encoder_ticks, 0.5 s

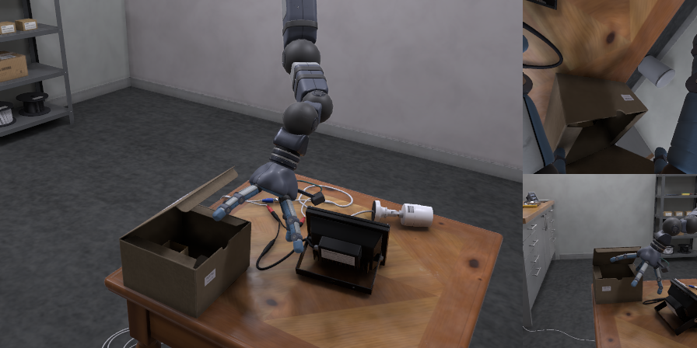R joints -39 23 60 39 -51 19, 482 201 121, 54 -7 -84, 79 -28 54, 150, tips 0 -112 127, 115 0 129, 0 114 129, -115 1 128. Torso joints 528. Camera 1224 639 678, -78 -45 -44, -52 86 4
1606,2305,2734,2495,1463,2260,150,0,-112,127,115,0,129,0,114,129,-115,1,128,528

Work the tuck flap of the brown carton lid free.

1614,2309,2724,2480,1457,2272,150,0,-113,126,114,0,129,0,115,129,-114,0,129,528
